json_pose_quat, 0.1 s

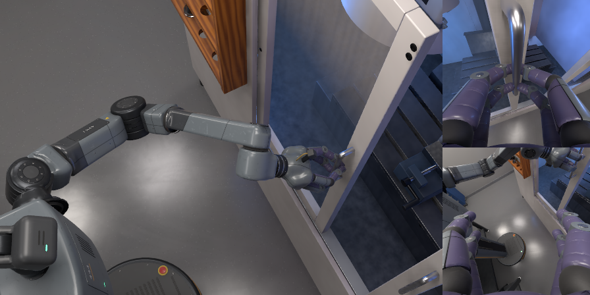R 388 -290 1495, 18 78 -61, 89 -39 -24, 151, tips 22 -87 176, 22 87 176, -22 87 176, -22 -87 176. L 810 -52 1343, 82 -27 -51, -32 -95 0, 0, tips 22 6 175, 22 -5 174, -22 -12 175, -22 11 174. Camera 380 -384 2626, 13 38 -91, 89 -44 -6
{"right": {"position": [0.388, -0.290, 1.495], "rotation": [0.326, -0.778, -0.444, -0.302], "gripper": 0.151, "thumb": [0.022, -0.087, 0.176], "index": [0.022, 0.087, 0.176], "middle": [-0.022, 0.087, 0.176], "ring": [-0.022, -0.087, 0.176]}, "left": {"position": [0.810, -0.052, 1.343], "rotation": [0.077, 0.858, -0.140, 0.489], "gripper": 0.000, "thumb": [0.022, 0.006, 0.175], "index": [0.022, -0.005, 0.174], "middle": [-0.022, -0.012, 0.175], "ring": [-0.022, 0.011, 0.174]}}

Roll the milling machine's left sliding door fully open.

{"right": {"position": [0.387, -0.290, 1.496], "rotation": [0.325, -0.778, -0.444, -0.302]}, "left": {"position": [0.809, -0.038, 1.344], "rotation": [0.080, 0.855, -0.139, 0.493], "thumb": [0.022, -0.017, 0.161], "index": [0.022, 0.026, 0.154], "middle": [-0.022, 0.021, 0.156], "ring": [-0.022, -0.021, 0.156]}}
